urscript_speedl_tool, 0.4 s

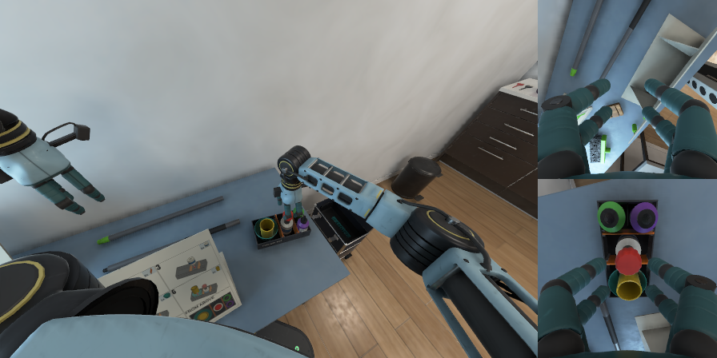R 67 538 344, 0 100 0, 27 0 -96, 45, tips 19 -30 131, 19 30 131, -19 30 131, -19 -30 131. L -390 304 222, 1 100 0, 83 -1 -56, 37, tips 19 26 132, 19 -26 131, -19 -26 131, -19 26 131. Base. Head 18 48. Camera 1499, 0 75 67, 100 0 0

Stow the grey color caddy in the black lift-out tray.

speedl(in_tool([0.005, 0.003, 0.016, 0.00, 0.00, 0.00]), a=5) # right
rq_move(166) # right
set_thumb([0.000, 0.012, 0.000]) # right
set_index([0.000, -0.012, -0.002]) # right
set_middle([0.000, -0.014, 0.000]) # right
set_ring([0.000, 0.013, 0.000]) # right
speedl(in_tool([0.001, 0.002, -0.001, 0.00, 0.00, 0.00]), a=5) # left
rq_move(171) # left
set_thumb([0.000, 0.000, 0.000]) # left
set_index([0.000, 0.000, 0.000]) # left
set_middle([0.000, 0.000, 0.000]) # left
set_ring([0.000, 0.000, 0.000]) # left
set_base([0.000, 0.000, 0.000])
set_head([0.00, 0.00])
